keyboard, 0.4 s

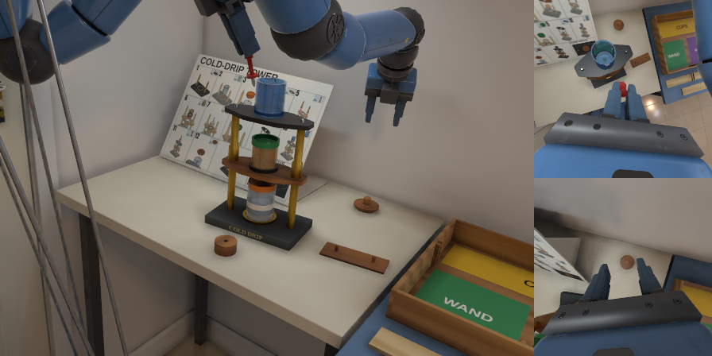R 277 307 1068, 9 88 46, 98 0 -19, 48. L -21 151 883, 45 87 19, 50 -7 -86, 13. Base. Camera 540, 3 40 91, 100 -8 0

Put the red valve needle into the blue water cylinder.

L> d28 r10 w63 k1 q9 j1 x13
